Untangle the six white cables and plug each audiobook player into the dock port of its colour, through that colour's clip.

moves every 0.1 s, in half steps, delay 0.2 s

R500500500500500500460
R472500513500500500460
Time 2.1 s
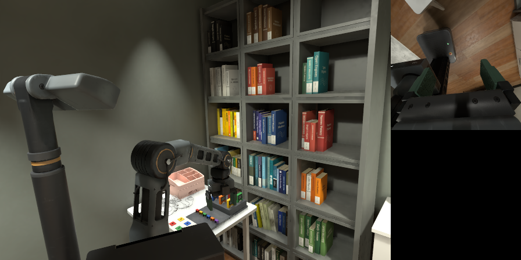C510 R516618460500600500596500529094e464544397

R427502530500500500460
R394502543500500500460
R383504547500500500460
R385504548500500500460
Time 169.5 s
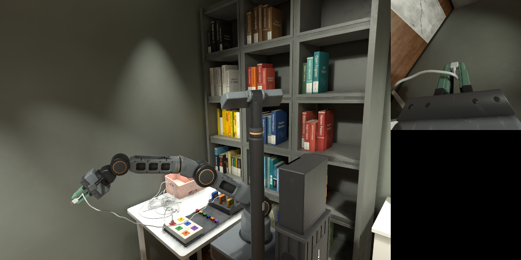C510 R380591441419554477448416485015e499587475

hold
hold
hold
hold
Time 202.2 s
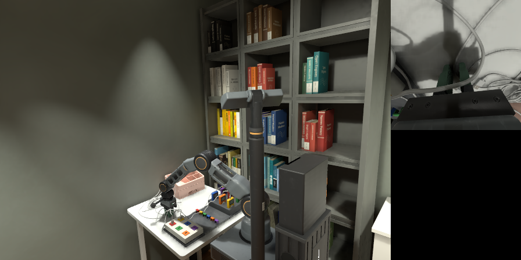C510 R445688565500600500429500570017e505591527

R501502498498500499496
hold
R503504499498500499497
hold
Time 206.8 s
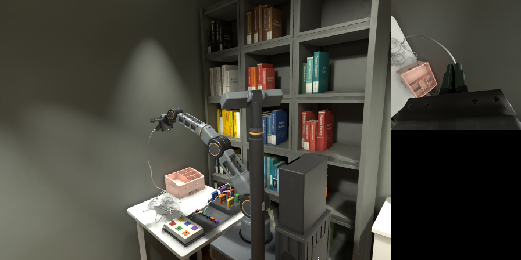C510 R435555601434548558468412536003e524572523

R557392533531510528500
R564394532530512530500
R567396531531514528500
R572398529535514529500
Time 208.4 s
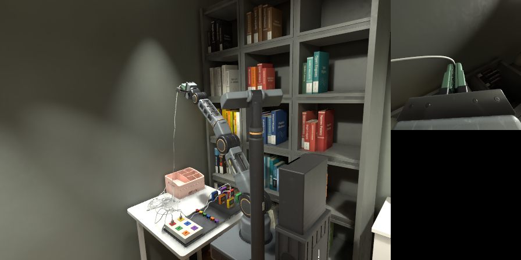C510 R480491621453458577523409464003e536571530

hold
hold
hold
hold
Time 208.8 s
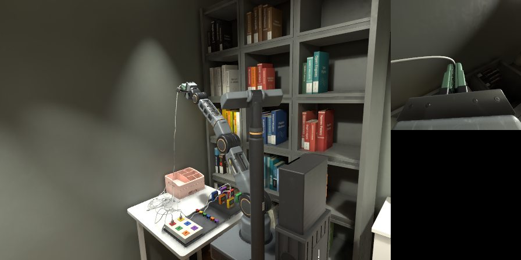C510 R480491621453458577523409464003e536570530

hold
hold
hold
R500498500
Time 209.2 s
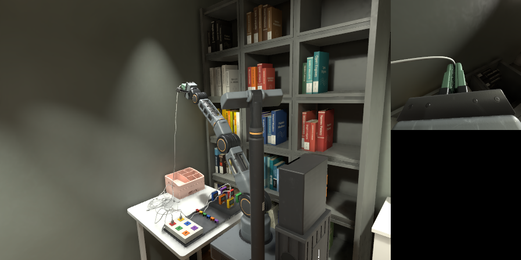C510 R480491621453458577522409464003e536570530

R500492500e498496504
R500484500e499486502
R500470500e501470498
R500460500e499462502
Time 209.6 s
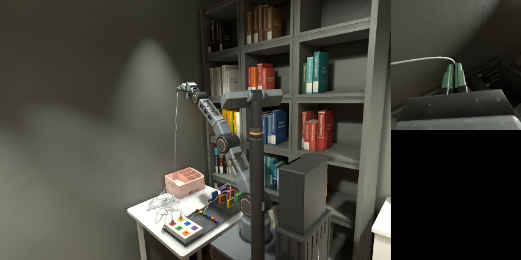C510 R480490621453458578522409464003e535570530

R500448500e486476525
R500444500e478490538
R499448502e486478526
R499448502e497460507
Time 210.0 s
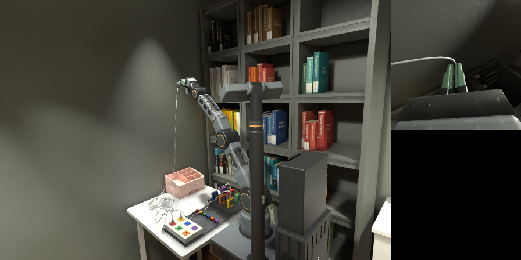C510 R480482621453458577523409464003e534565532

R502448501e503452499
R499448502e503454499
R499450502e500454500
R499452502e500454500
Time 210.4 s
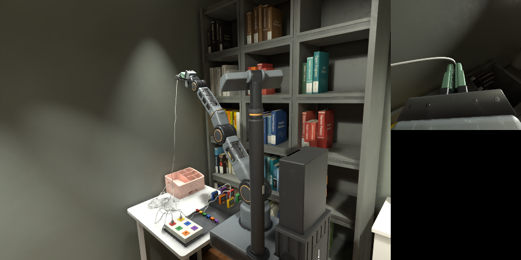C510 R480472621453457577523410464003e532558535

R499450502e501452498
R499450502e501454498
R500450500e501452498
R499452502e500454500
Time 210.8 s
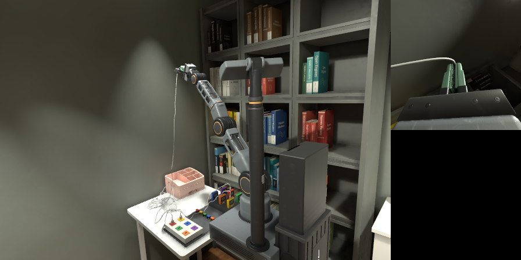C510 R480462621453457577523410464003e532548535

R499450502e500454500
R499454502e501452498
R500460500e520422465
R500472500e526428459
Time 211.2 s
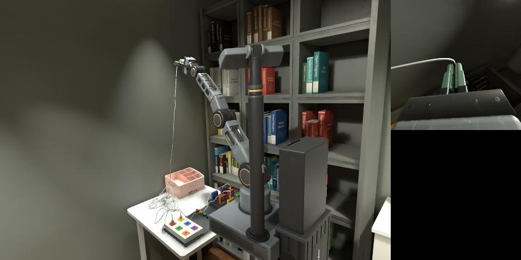C510 R480452621453457577523410464003e532538535

Re515462478
R499498502
hold
hold
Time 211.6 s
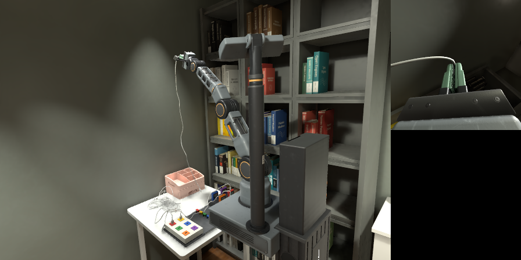C510 R480446620453457577523410464003e536525530

hold
hold
hold
hold
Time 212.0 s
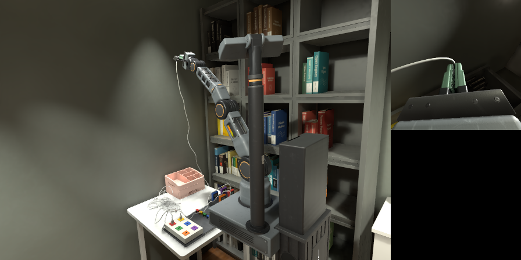C510 R480446621453458577522409464003e535526531

hold
hold
hold
hold
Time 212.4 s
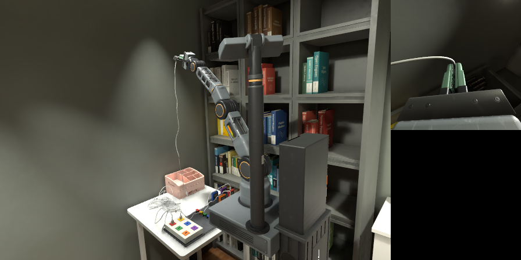C510 R480446621453458577523409464003e535526531

hold
hold
hold
hold
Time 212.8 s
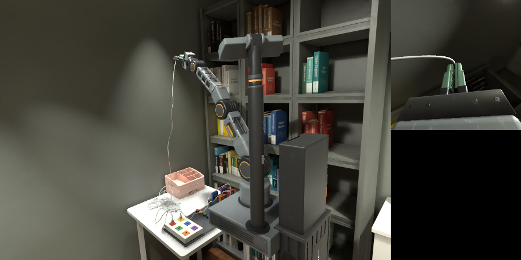C510 R480446621453458577523409464003e535526531

hold
hold
hold
hold
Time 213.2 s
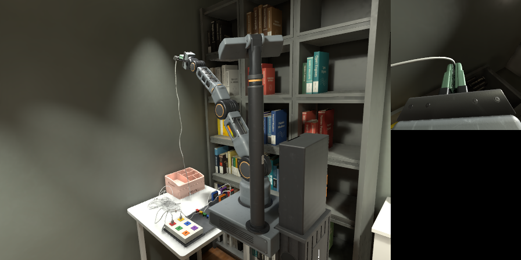C510 R480446621453458577523409464003e535526531

hold
hold
hold
hold
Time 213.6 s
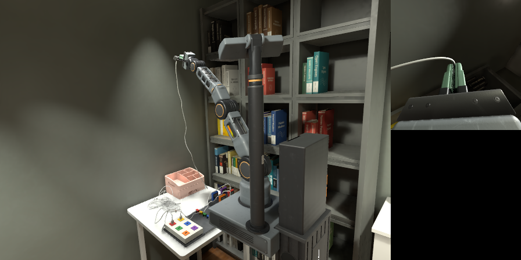C510 R480446621453458577523409464003e535526531

hold
hold
hold
hold
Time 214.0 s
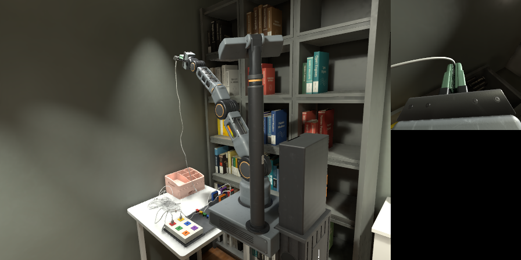C510 R480446621453458577523409464003e535526531

hold
hold
hold
hold
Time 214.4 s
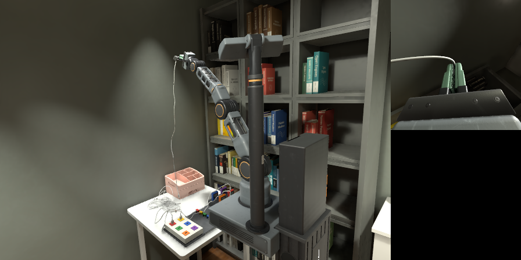C510 R480446621453458577523409464003e535526531

hold
hold
hold
hold
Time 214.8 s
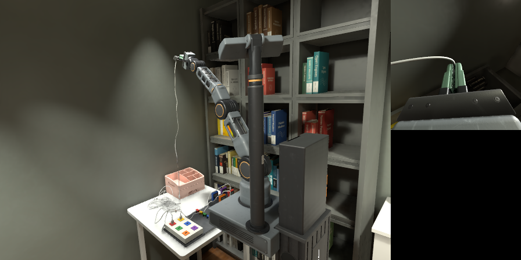C510 R480446621453458577523409464003e535526531

hold
hold
hold
hold
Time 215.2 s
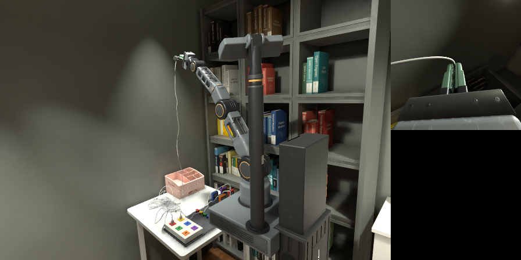C510 R480446621453458577523409464003e535526531

hold
hold
hold
hold
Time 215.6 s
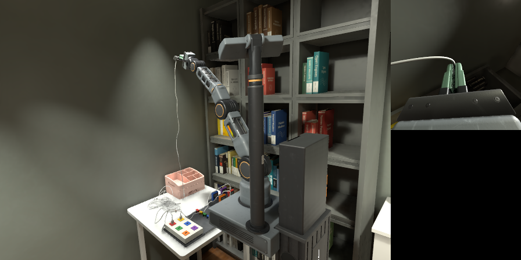C510 R480446621453458577523409464003e535526531

hold
hold
hold
hold
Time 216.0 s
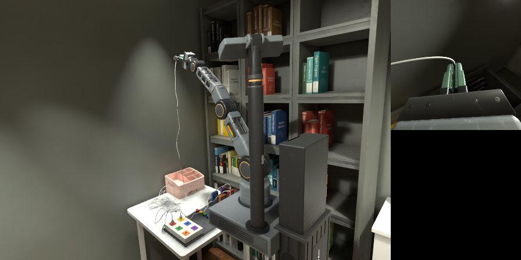C510 R480446621453458577523409464003e535526531

hold
hold
hold
hold
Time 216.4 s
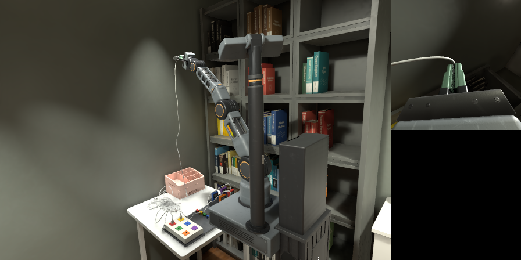C510 R480446621453458577523409464003e535526531

hold
hold
hold
R535500505498506499500
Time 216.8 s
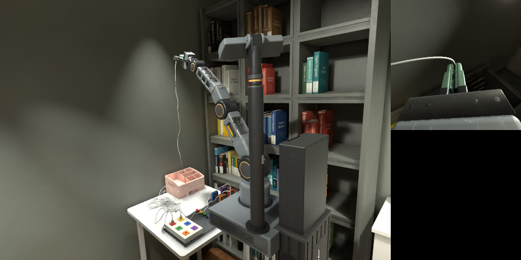C510 R480446621453458577523409464003e535526531

R572502511495512497500
R594502511493516497500
R591506513489516495500
R582514518484518492500
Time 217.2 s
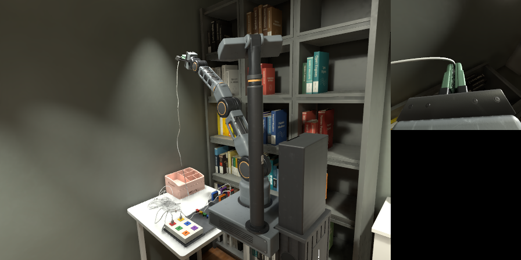C510 R487446622456459580520409464003e540523527

R584522519480518491500
R575536515476516491500
R559552512474512490500
R536570508472508489500
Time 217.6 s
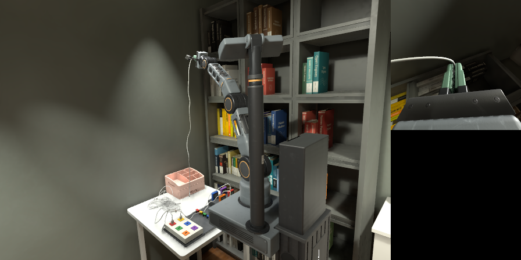C510 R505448625464470588512405472003e547518521

R521582503469504490500
R504588495467500489500
R490588489464498488500
R474586484464494488500
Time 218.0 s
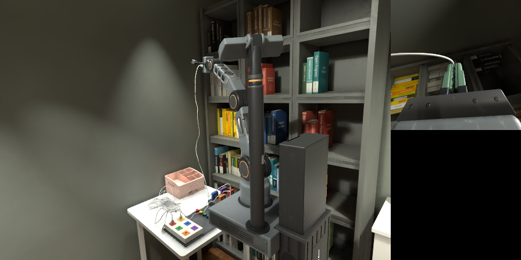C510 R514462627468490594503400491003e551515514

R465582480465492486500
R454574476466490487500
R447570471468488488500
R443568471468486488500
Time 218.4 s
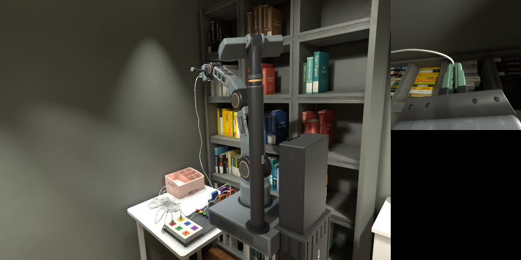C510 R510480624465516592494401515003e552514509

R447562471473486487500
R466538482482492492500
hold
R500500500
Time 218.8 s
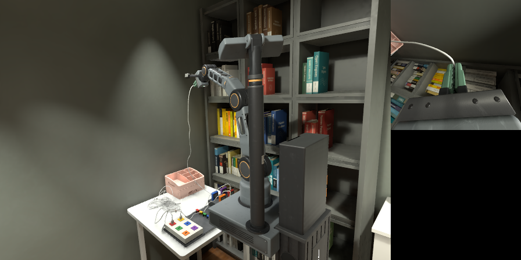C510 R499494618460539583483408535003e551514509

hold
hold
R500500500
hold
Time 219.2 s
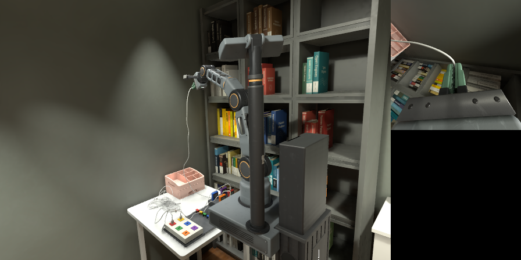C510 R497496617460542581481409538003e550514509

R500504500
R500512500e500512500
R500524500e499526502
R500536500e499538502
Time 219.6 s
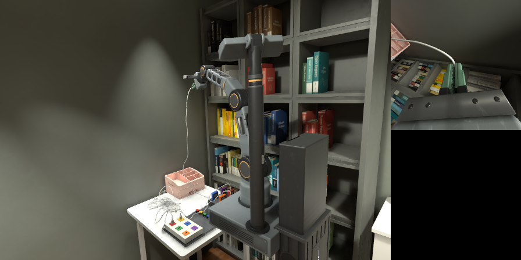C510 R497496617460542581481409538003e550514509

R500544500e501542498
R500554500e503542495
R500552500e503542495
R500546500e501542498
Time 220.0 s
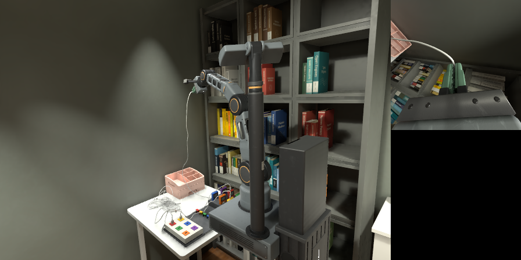C510 R497503617460542581481409538003e550521509

R501542498e500544500
R500542500e500544500
R500540500e499544502
R500542500e499544502
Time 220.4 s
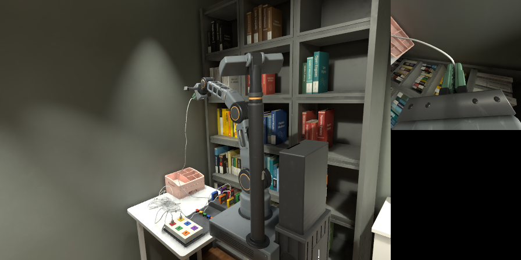C510 R497513617460542581481409538003e551530508

R500544500e500544500
R500544500e500544500
R500544500e500544500
R500542500e500544500
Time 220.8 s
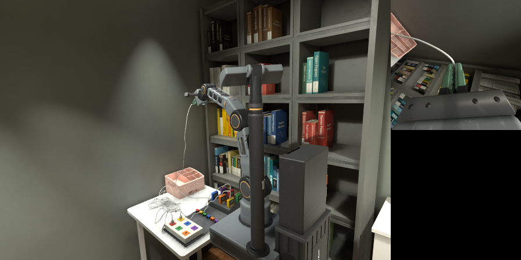C510 R497522617460542581481409538003e551539508

R500542500e500544500
R500542500e500544500
R500544500e499544502
R500540500e499544502
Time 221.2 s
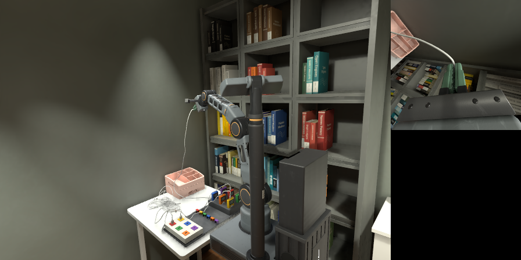C510 R497531617460542581481409538003e551548508

R500532500e497544505
R500520500e497534507
hold
hold
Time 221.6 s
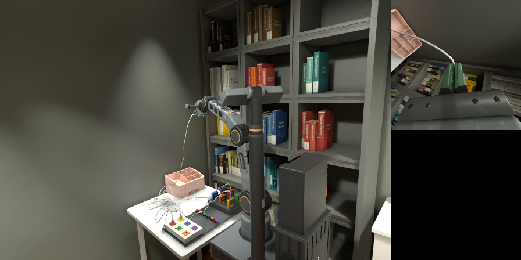C510 R497540617460542581481409538003e550557509

hold
hold
hold
hold
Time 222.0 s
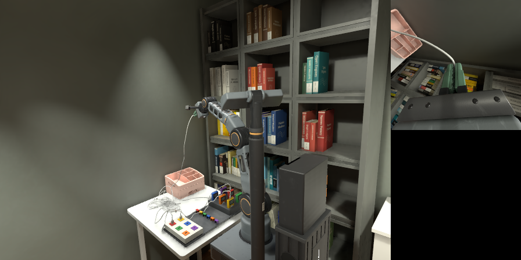C510 R497540617460542581481409538003e550559509

hold
hold
hold
R463512470495490497500
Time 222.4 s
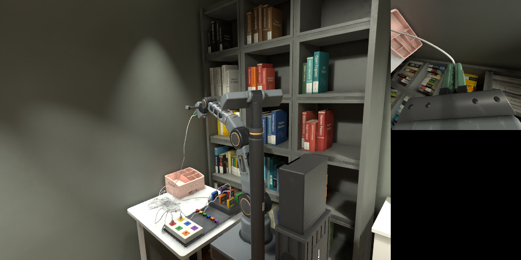C510 R497541617460542581481409538003e550559509

R425526439488480497500
R406534423484478497500
R410540427480482500500
R413548431474488503500
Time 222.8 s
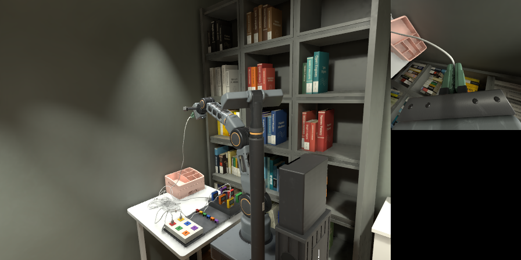C510 R487544609454547575476412540003e549559506

R414556429467492505500
R417564433461496504500
R421574437458500500500
R430584446456506495500
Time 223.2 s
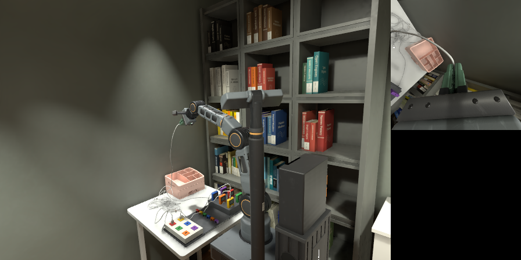C510 R471552596448557563474419552003e547559505

R439594450454510490500
R447602458454514485500
R455606464456516482500
R463610470459518479500
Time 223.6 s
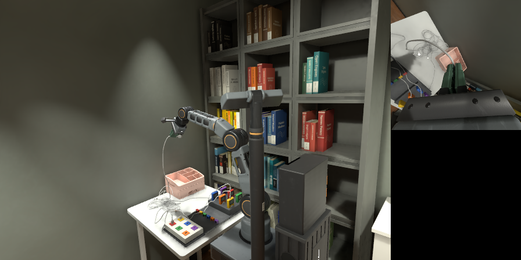C510 R457569584452576544474440575003e540561509

R471614473462518478500
R477616478467520480500
R483616483473522483500
R493618490477528483500
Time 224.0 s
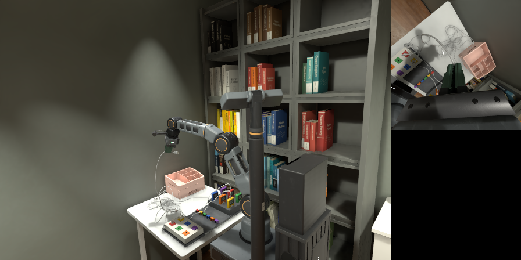C510 R449592577469592524478468592003e529566514

R503618497477532483500
R515614505478536481500
R530614512480540482500
R542608519484542486500
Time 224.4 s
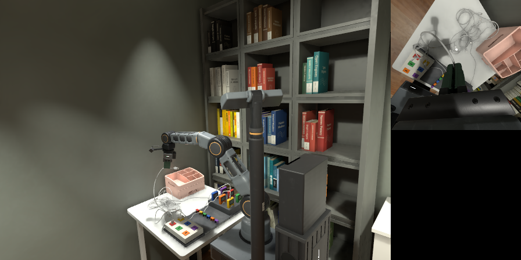C510 R447617575485598511494488599003e523571519

R550604525487542490500
R550590530493542492500
R548580529495540496500
R533550520499524497500
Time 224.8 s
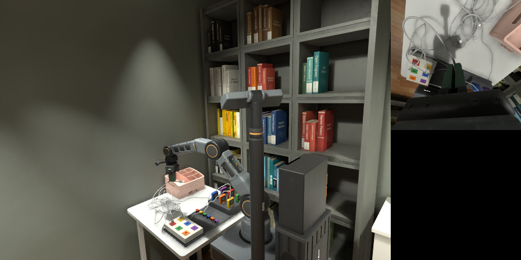C510 R454639578497600502523499597003e520575524

R515524509
R504508502500500500500
R502502501
R500498500500500500500
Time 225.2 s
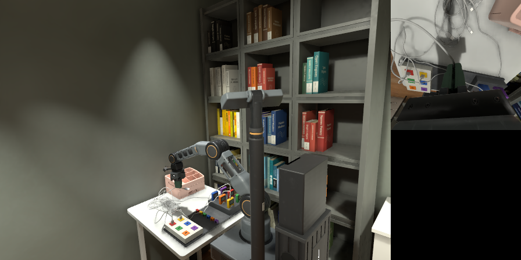C510 R461651583500600500541500591003e521577527

R500498500
hold
hold
R511526510500512500500
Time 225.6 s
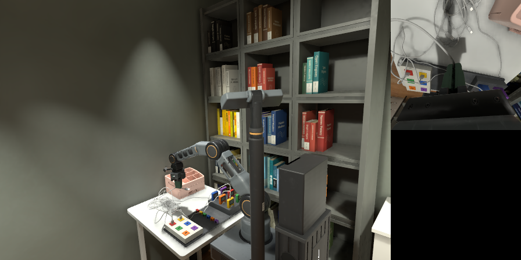C510 R461651583500600500541500591003e521577527

R522554519500526500500
R528568524500534500500
R528566524500538500500
R527566523500542500500
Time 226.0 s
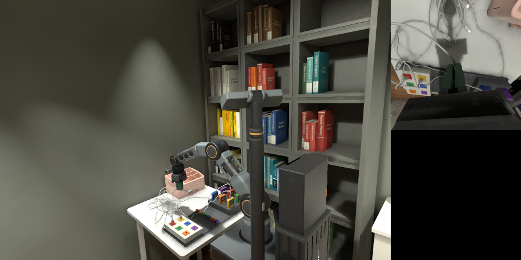C510 R464657585500600500548500587003e521578529

R527566523500542500500
R525566518500540500500
R522566515500538500500
R516558512500526500500
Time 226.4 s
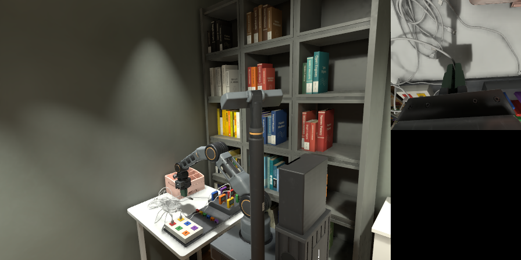C510 R469671590500600499571500570003e520582534

R512550508500514500500
R509544504
R508538506
R507524503
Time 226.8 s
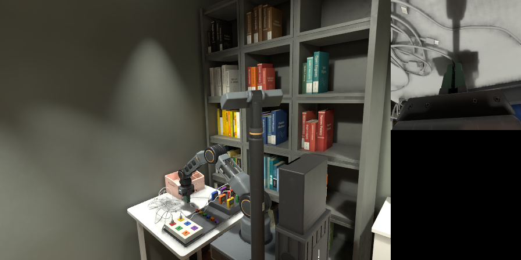C510 R473683592500600499584501555003e519587539

hold
hold
hold
R500502500500500500523
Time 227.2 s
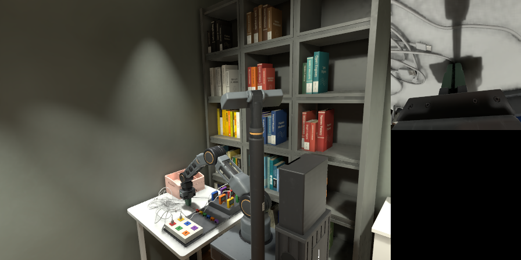C510 R474688593499600500584501554003e518589540

hold
hold
hold
hold
